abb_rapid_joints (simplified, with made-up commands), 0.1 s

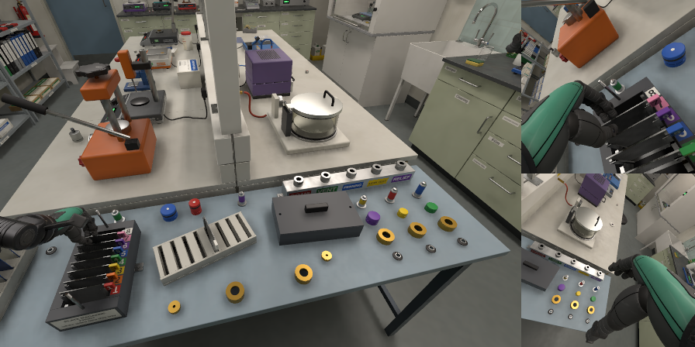R joints 68 71 -20 100 76 -105 17, 428 -415 548, 0 0 -100, 100 0 0, 96, tips 15 -12 123, 21 106 124, 4 106 125, -13 107 122, -28 104 102. L joints 0 55 -10 92 41 -45 25, 483 435 91, 7 -4 -100, -98 -18 -6, 8, tips 14 -36 124, 23 -59 125, 6 -58 125, -10 -41 60, -21 -40 55. Torso joints 440. Base. Head -2 41. Camera 85 -3 648, 75 -3 -66, -4 -100 0
T_ROB_R: MoveAbsJ [68.4,70.6,-20.0,100.0,75.5,-104.9,16.5], v10, fine, tool0;
T_ROB_R: g_MoveTo 96.0;
T_ROB_R: Set_thumb [15.0,-12.0,123.1];
T_ROB_R: Set_index [21.1,105.6,124.2];
T_ROB_R: Set_middle [4.0,106.3,125.3];
T_ROB_R: Set_ring [-12.5,106.7,121.6];
T_ROB_R: Set_little [-28.1,104.4,102.2];
T_ROB_L: MoveAbsJ [0.1,54.7,-9.7,92.3,40.6,-44.6,25.4], v10, fine, tool0;
T_ROB_L: g_MoveTo 7.6;
T_ROB_L: Set_thumb [14.4,-35.7,124.3];
T_ROB_L: Set_index [23.5,-58.6,125.5];
T_ROB_L: Set_middle [5.6,-58.0,124.9];
T_ROB_L: Set_ring [-9.7,-41.2,60.3];
T_ROB_L: Set_little [-21.5,-40.0,54.8];
Set_torso [440.0];
Set_base [0.0,0.0,0.0];
Set_head [-2.1,41.0];

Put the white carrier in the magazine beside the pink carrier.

T_ROB_L: MoveAbsJ [0.1,55.4,-9.2,93.3,41.0,-45.5,25.7], v40, fine, tool0;
T_ROB_L: g_MoveTo 8.1;
T_ROB_L: Set_thumb [14.5,-35.5,124.3];
T_ROB_L: Set_index [23.5,-58.0,125.5];
T_ROB_L: Set_ring [-9.7,-41.3,62.2];
T_ROB_L: Set_little [-21.5,-39.9,56.6];
Set_base [0.1,-0.1,0.0];
